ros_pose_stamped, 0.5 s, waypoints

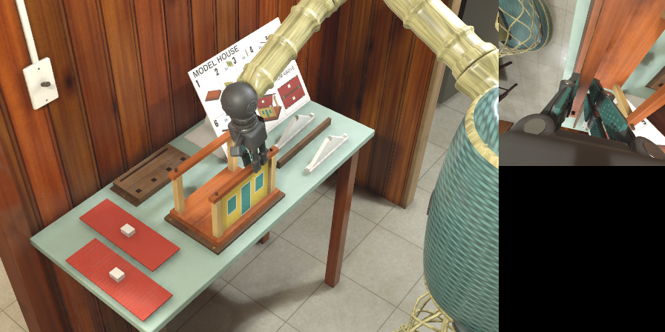R 656 -109 192, -8 -25 -97, 96 -28 0, 19. Camera 168 1061 1302, 30 -68 -67, -92 -40 0
pose: {position: {x: 0.6564, y: -0.1087, z: 0.1920}, orientation: {x: 0.794, y: 0.594, z: -0.106, w: 0.076}}
gripper: {position: 0.0191}

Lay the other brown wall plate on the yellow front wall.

pose: {position: {x: 0.6564, y: -0.1087, z: 0.1878}, orientation: {x: 0.794, y: 0.594, z: -0.105, w: 0.077}}
gripper: {position: 0.0000}
